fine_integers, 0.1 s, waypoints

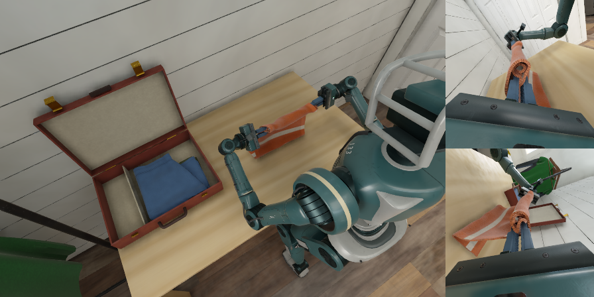R 440 -130 187, 2 99 -14, 14 14 98, 7. L 441 104 185, 0 -99 -14, -71 10 -70, 6. Base. Camera -37 514 1006, 51 -20 -84, -49 -87 -9
43978,-12997,18739,-1842,-23132,-20039,686,44058,10416,18530,7874,-18986,16516,577,0,0,0

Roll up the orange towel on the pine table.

41919,-12987,18539,-1499,-23443,-19904,645,41999,10426,17930,7827,-19185,16335,500,86,-22,7
